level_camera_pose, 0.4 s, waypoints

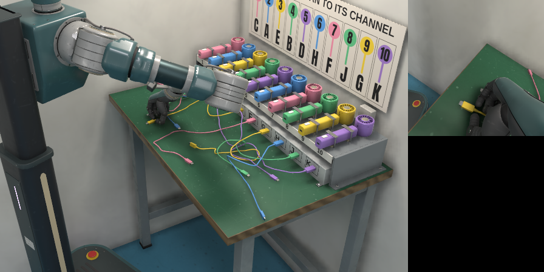R -165 897 1444, -14 98 -17, -58 6 81, 5, tips 17 33 106, 18 62 107, 6 44 74, -10 40 66, -21 38 59. Base. Camera 892, 0 55 83, 100 0 0
R459724611486598483442506581005t500500500i500500500m500500500r500500500l500500500 B500500500

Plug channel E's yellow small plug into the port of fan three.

R459725611487598483442507581000t500503500i500494501r500500499
